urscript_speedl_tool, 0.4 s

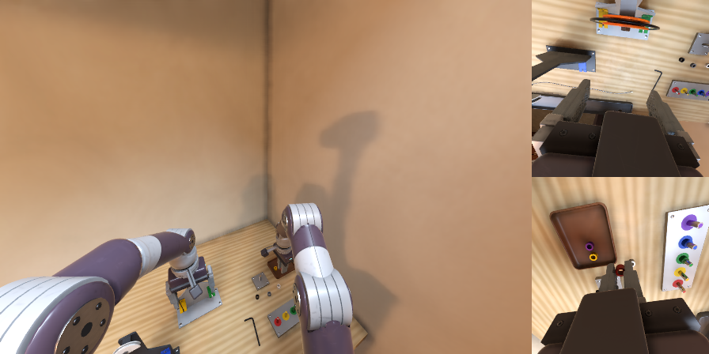R 76 733 532, 0 100 -2, 52 -1 -86, 15. L -220 571 325, 0 100 0, 90 0 44, 94. Base. Camera 820, 0 45 89, 100 0 0

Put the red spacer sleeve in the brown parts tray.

speedl(in_tool([0.105, -0.122, 0.060, 0.00, 0.00, 0.00]), a=5) # right
rq_move(227) # right
speedl(in_tool([0.000, 0.000, 0.000, 0.00, 0.00, 0.00]), a=5) # left
rq_move(0) # left
set_base([0.000, 0.000, 0.000])
